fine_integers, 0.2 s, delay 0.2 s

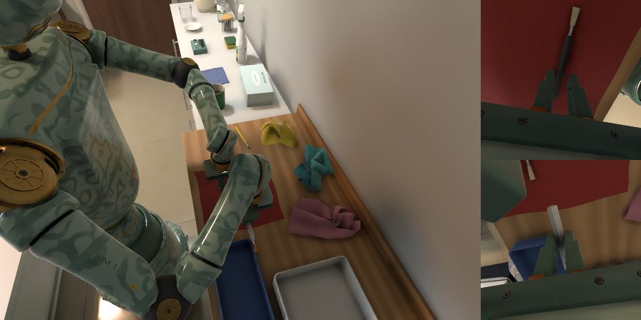R 453 -206 99, -1 0 -100, 100 5 -1, 12. L 415 -47 41, -1 1 -100, -100 -3 1, 19. Base. Camera 371 -551 767, 12 63 -77, 98 -20 -1
45283,-20635,9854,-21607,-22695,76,1153,41500,-4735,4065,-22532,21872,145,1853,0,0,0

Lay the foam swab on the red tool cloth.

45043,-19888,9537,-21607,-22695,79,0,41457,-1097,5159,-22723,21666,114,2153,24,-18,0
